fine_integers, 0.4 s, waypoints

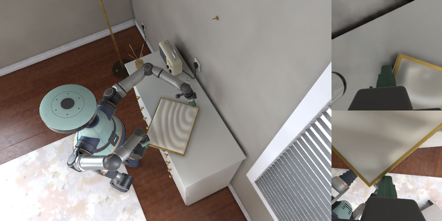R 331 54 22, 4 6 -100, 71 -71 -1, 0. L 541 465 23, 25 12 -96, 43 -90 0, 0. Camera 785 -462 1710, -22 42 -88, 94 35 -7
33133,5383,2160,-28682,-11888,-942,0,54138,46501,2255,-29807,-6692,-4145,0

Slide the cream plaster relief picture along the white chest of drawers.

29870,8698,2236,-27915,-13391,-908,80,56720,45440,2344,-29672,-6090,-5344,80
